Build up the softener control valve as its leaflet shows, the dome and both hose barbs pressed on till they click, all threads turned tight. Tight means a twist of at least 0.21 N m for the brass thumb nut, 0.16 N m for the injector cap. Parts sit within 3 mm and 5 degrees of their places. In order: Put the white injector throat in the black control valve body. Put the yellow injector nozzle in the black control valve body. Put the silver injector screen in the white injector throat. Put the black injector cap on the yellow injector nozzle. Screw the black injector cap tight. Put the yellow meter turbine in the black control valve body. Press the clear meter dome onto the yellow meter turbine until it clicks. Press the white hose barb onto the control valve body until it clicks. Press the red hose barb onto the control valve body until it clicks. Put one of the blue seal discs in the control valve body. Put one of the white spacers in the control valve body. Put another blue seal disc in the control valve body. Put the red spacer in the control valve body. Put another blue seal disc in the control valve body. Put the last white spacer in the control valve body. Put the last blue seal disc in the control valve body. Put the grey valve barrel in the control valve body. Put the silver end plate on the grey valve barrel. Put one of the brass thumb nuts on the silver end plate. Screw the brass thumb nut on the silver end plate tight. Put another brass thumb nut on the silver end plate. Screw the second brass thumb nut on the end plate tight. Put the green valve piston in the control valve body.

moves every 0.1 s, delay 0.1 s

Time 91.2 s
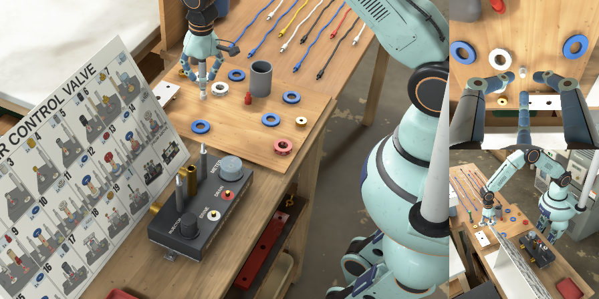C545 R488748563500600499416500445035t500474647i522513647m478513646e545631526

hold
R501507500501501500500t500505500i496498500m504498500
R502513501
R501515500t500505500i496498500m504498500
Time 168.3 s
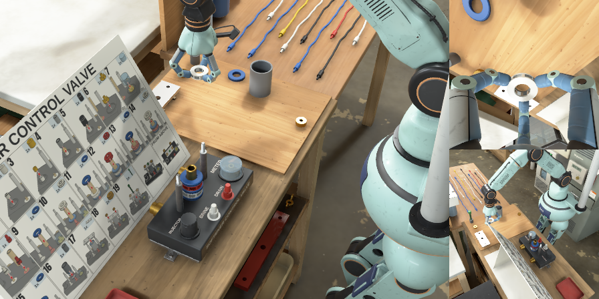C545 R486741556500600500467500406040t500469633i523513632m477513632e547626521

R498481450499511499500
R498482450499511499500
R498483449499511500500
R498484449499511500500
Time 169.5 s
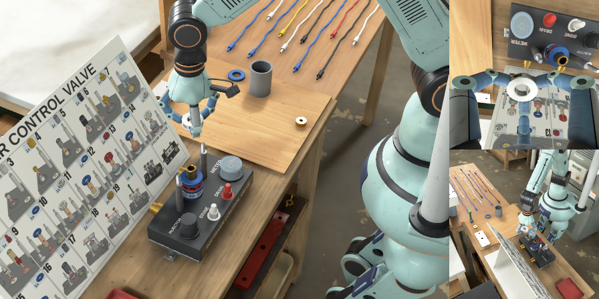C545 R484722489500600501425500434040t500469633i523513632m477513632e556610490

R498513463499508500500
R499517474499506500500
R500519486499504500500
R500515494
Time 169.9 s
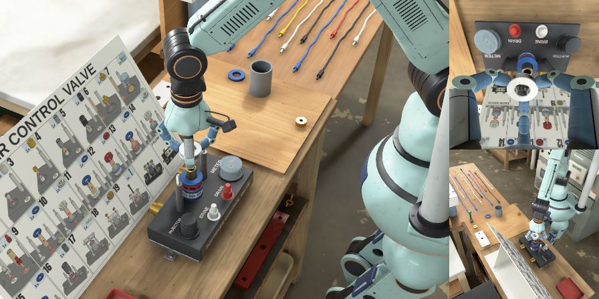C545 R483727472500600500417500445040t500469633i523513632m477513632e553613483

R500508498
hold
hold
hold
R500503501
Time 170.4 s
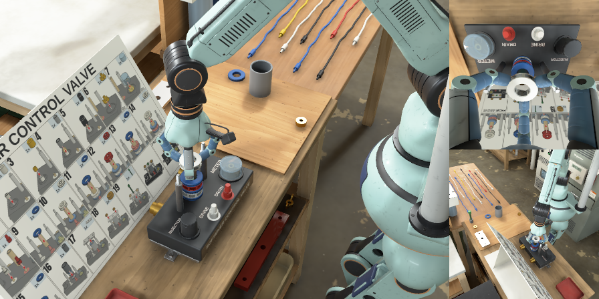C545 R483731470500600500416500446040t500469633i523513632m477513632e551614482

R501507501500500499500
R501507501
R500506500
R500506500
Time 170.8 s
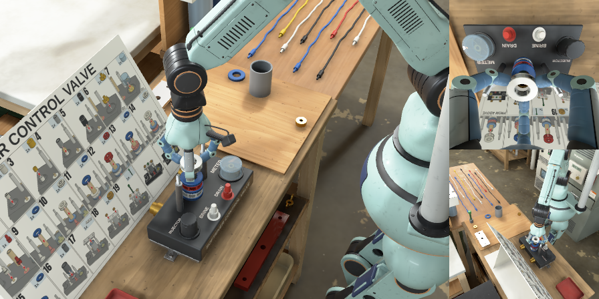C545 R484733471501600500416500446040t500469633i523513632m477513632e549615482

R500507500
R500509500t500506497i493496497m507496497
R500511500
R500511500
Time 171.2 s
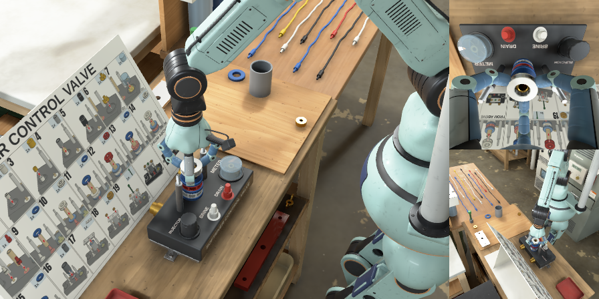C545 R484736471501600500416500446040t500469633i523513632m477513632e548617482

R500510500
R500506500
hold
hold
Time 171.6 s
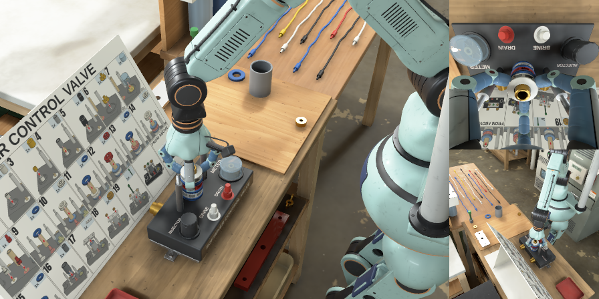C545 R483740471501600500416500446040t500469633i523513632m477513632e546619482

R500499500t500504498i495497497m505496497
R500498500t500501499i498499499m502499499
R500497500t500499501i501500500m499501500
R500495500t500497504i503502500m497502500
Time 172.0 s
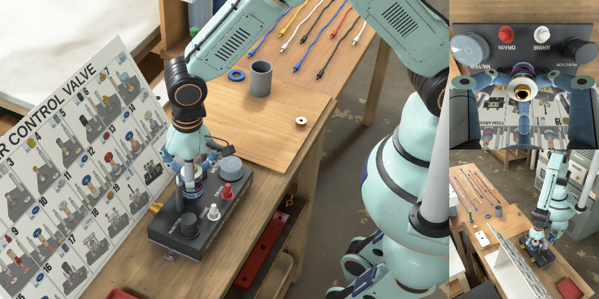C545 R484740471501600500416500446041t500469633i524513632m477513633e546618482

R500487500t500495507i504503500m496502500
R500477501t500485513i515509515m484509515
R501468504t500490510i513508514m487507514
R502463507500499500500t500494505i509505510m491505510
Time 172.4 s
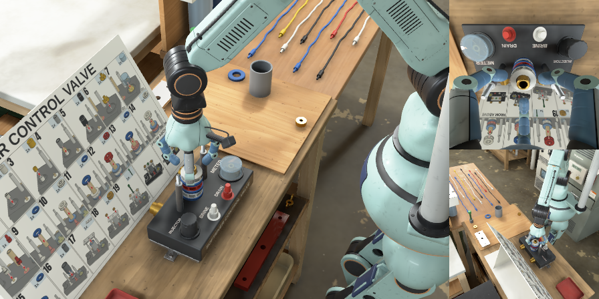C545 R484731471500600500416500446069t500456645i536521644m464521644e551614483

R503465514t500499501
R505471522
R507477530500499500500t500500499
R509483537501498500500t500501499
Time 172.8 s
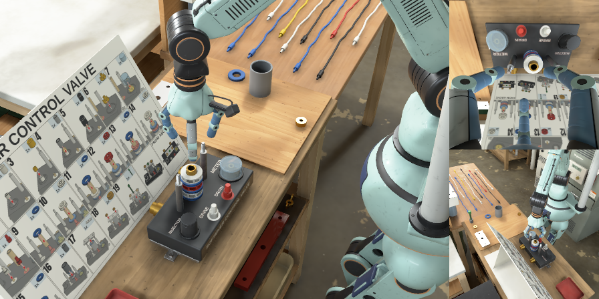C545 R486717480500600499417500444072t500456646i538522646m462522646e559608487

R510490545501498499500
R511496550500498499500
R512502552500498500500
R513506553501498500500
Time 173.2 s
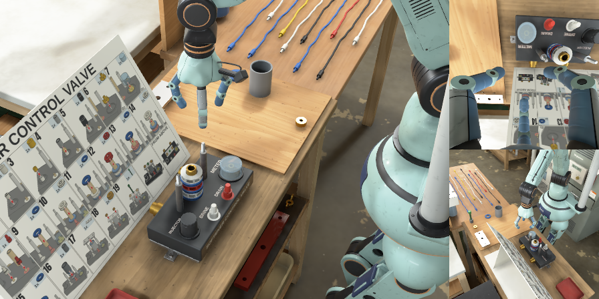C545 R490715501500600499419500442072t500457646i538522646m462522646e564606494

R513509553501498500500
R512512553501497500500
R512515552
R512516552501498500500
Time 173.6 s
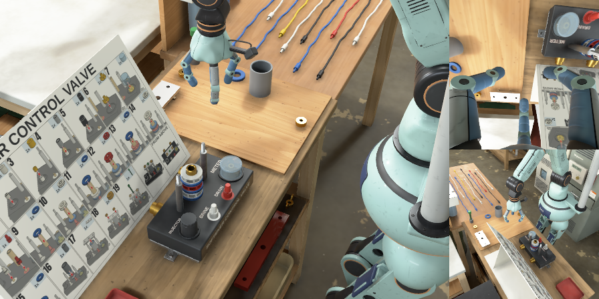C545 R496720524500600500421500439072t500457646i538522646m462522646e563607503

R512517551501498500500
R512519550500498500500
R511521550501498500500
R512522549501498500500
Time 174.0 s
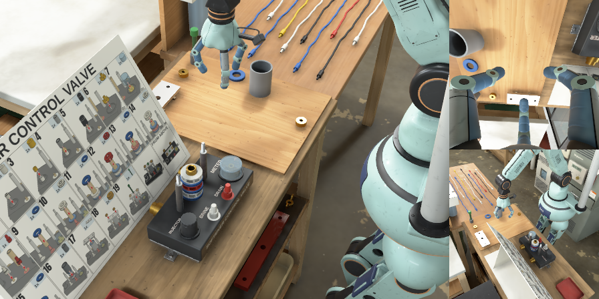C545 R500727544500600499423499437072t500457646i538522646m462522646e561610511

R512523549501498500500
R511525548501498500500
R511527547501498500500
R511528546501498500500
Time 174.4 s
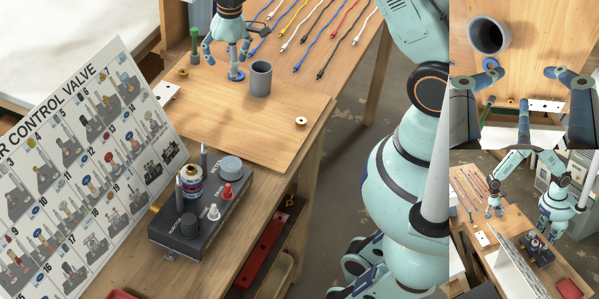C545 R506739568500600499425500434072t500457646i538522646m462522646e557620526

R510530544501498500500
R509531540501498501500
R506527529
R504521517
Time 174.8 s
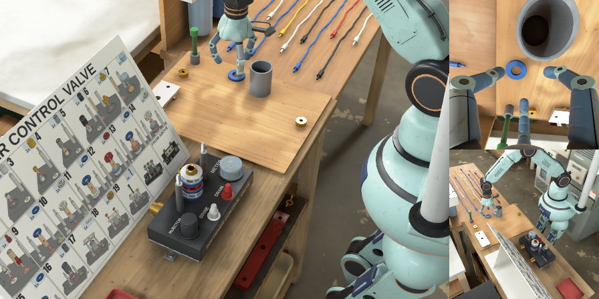C545 R510750583500600499427499432072t500457646i538522646m462522646e555629536

R501512507501500500500
R500504502
hold
hold
R501509498t500505494i495497494m505497494
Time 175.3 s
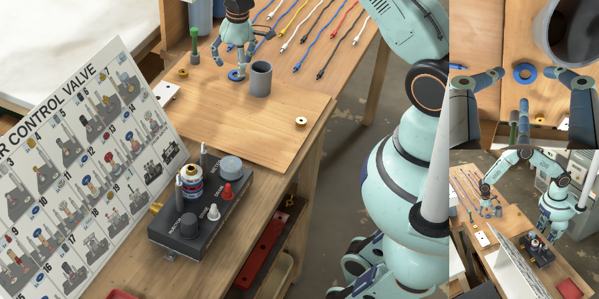C545 R510755586500600500427500432072t500457646i538522646m462522646e554633540

R502518497
R501520498t500505494i496498494m504498494
R500517499t500505494i496498494m504498494
R500514500i496498494m504498494
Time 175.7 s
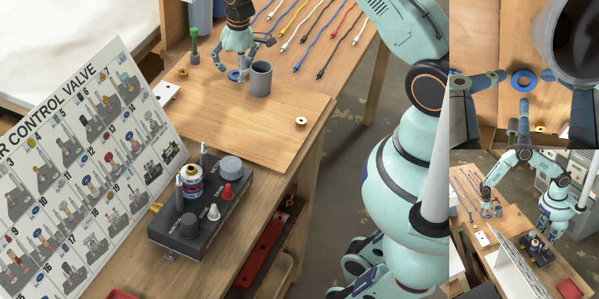C545 R511760586500600500427500432060t500462640i533519640m467519640e552636541

R500510500i496498494m504498494
R500507500t500501498i496498496m504498496
Rt500502499i496498498m504498498
Rt500503498i496498499m504498499
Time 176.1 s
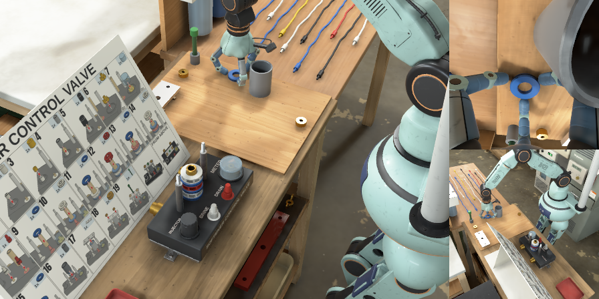C545 R511764586500600501427501432051t500465634i528516633m472516633e551638542

Rt500504499i498499500m505497500
Rt500504500i501500500m500500499
R500501499t500500502i499500500m501500500
R501498499t500502501i496498499m503498499
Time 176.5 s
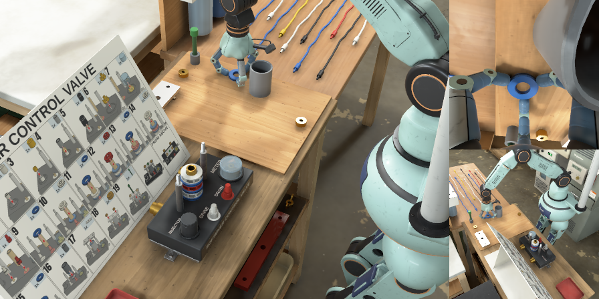C545 R511764586500600500427500432044t500468633i526515632m475515632e551638542

R500493499t500504500i492495497m507495497
R500486500t500506498i491495496m509495496
R500482500m508496496
R500482500
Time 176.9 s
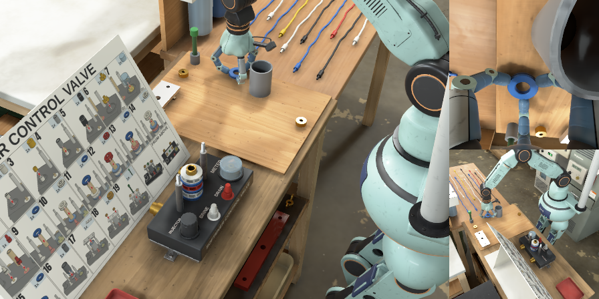C545 R511760586500600500427500432042t500469634i524514632m476513632e553635540

R499482498
R497478489
R495474478500501500500
R492473465500502500500
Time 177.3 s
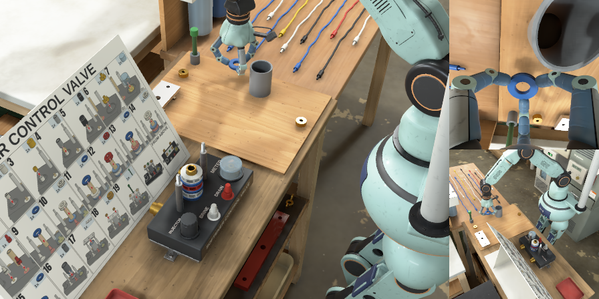C545 R510751582500600500427500432042t500469634i524514632m476514632e555628535

R490473456499502499500
R489475452499502499500
R488477450499502500500
R488479449499502500500
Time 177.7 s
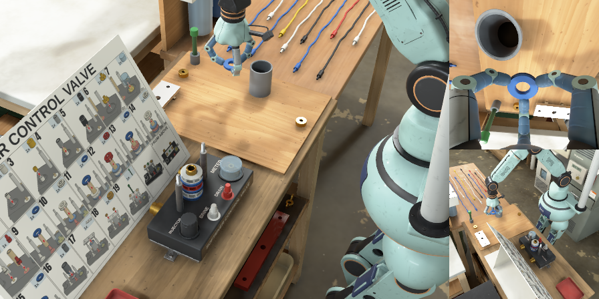C545 R506741566500600500425500434042t500469634i524514632m476514632e556620525

R489481449499502500500
R488482449499502500500
R488483449499502500500
R487484448499502499500
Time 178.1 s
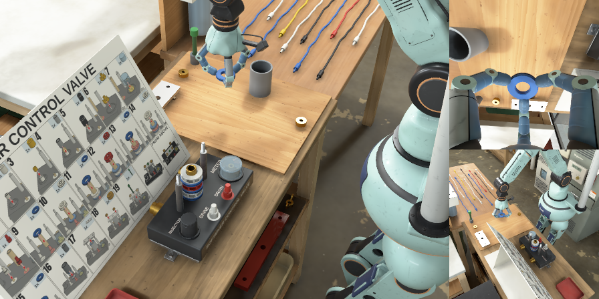C545 R501733544500600500423500436042t500469634i524514632m476514632e559613513

R487485448499502499500t500506497i493496497m507497498
R487486447499502500500
R488487447499502500500
R488489447499503500500
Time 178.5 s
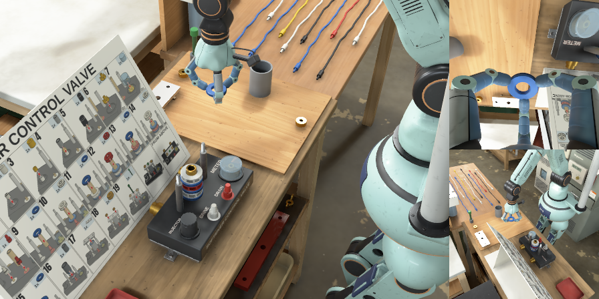C545 R496726521500600500421500439042t500469633i524514632m476514632e561609502

R487491446
R487493446499502500500
R487496446499503500500
R487500447
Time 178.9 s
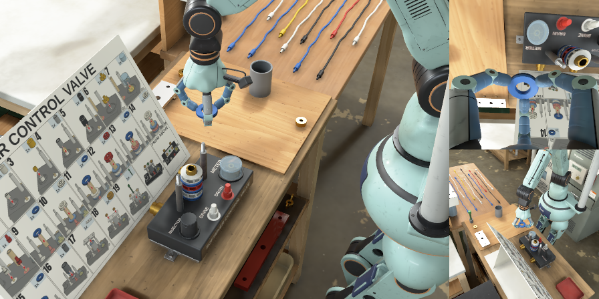C545 R490722495500600500418500442042t500469633i524514632m476514633e560608491

R488505450500502500500
R490512458
R493517468499501500500
R496520480
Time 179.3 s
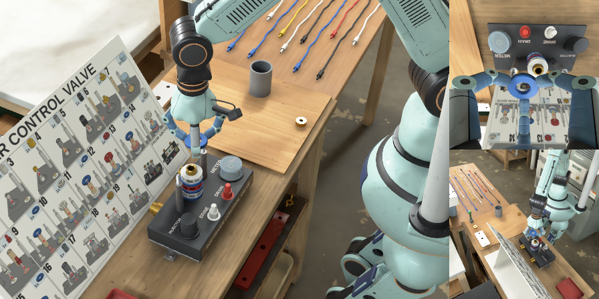C545 R486724476500600501417501445042t500469633i524514632m476514633e556611485

R497519490499501501500
R499511497
hold
hold
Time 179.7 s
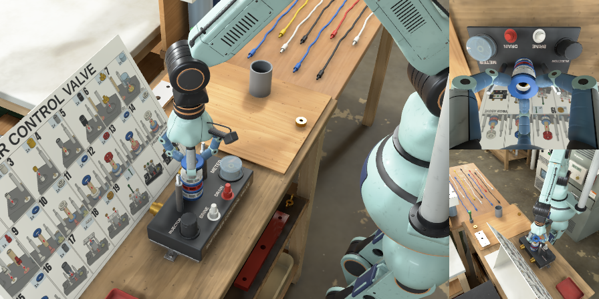C545 R485731470500600500416500446042t500469633i524514632m476514633e551614482

hold
R500501500t500506497i493496497m507495496
R498503500
R497504501
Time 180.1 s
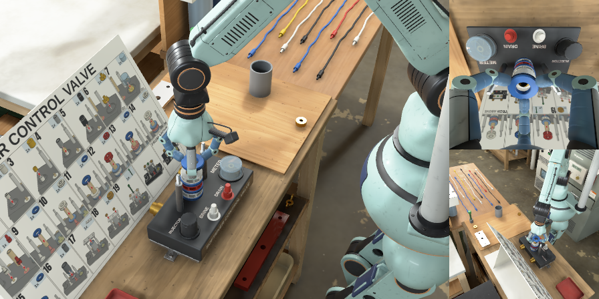C545 R485731470500600500416500446042t500469633i524514632m476514633e551614482

R498504501
R499504500
R500504500
R500504500
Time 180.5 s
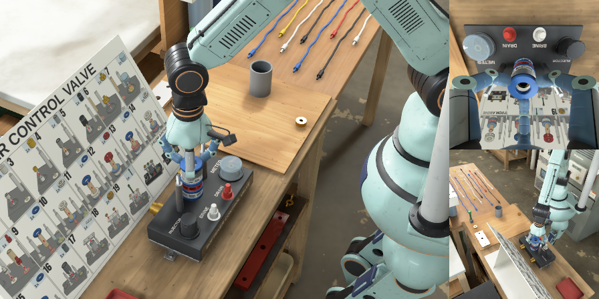C545 R484733471500600500416500446042t500470633i524514632m476514633e550615482

R500505500
R500507500
R500507500
R500506500
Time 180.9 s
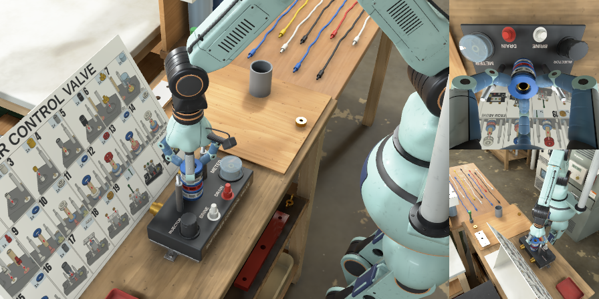C545 R484735471500600500416500445042t500470633i524514632m476514633e549616482

hold
R500501500
hold
hold
Rt500504499i495497500m505497499
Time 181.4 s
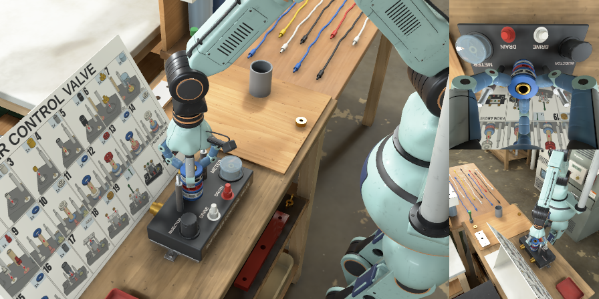C545 R484737471500600500416500446042t500470633i524514632m476514633e548617482

Rt500492509i506504509m494504509
Rt500473515i526515516m474515516
Rt500459514i537521514m462522514
Rt500460506i536521506m463521506
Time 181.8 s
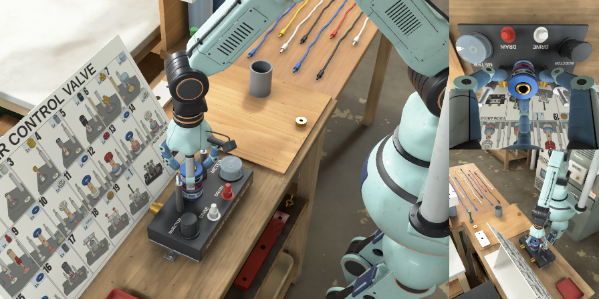C545 R484737471500600500416500446073t500454645i538522645m463522645e548617482

hold
Rt500487498i513508498m487507498
Rt500494498i507504498m493504498
hold
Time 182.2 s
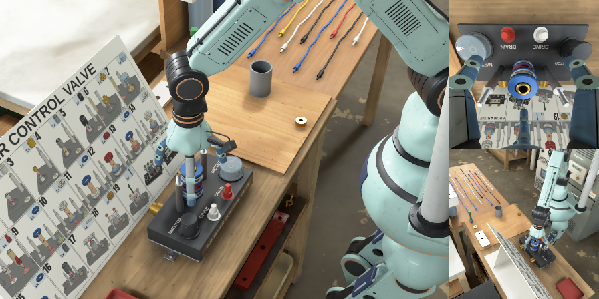C545 R484737471500600500416500446142t500420647i569540647m431540647e548617482

hold
R500497500t500512500i490494500m510494500
R501493501t500514500
R504485505i490494500m510494500
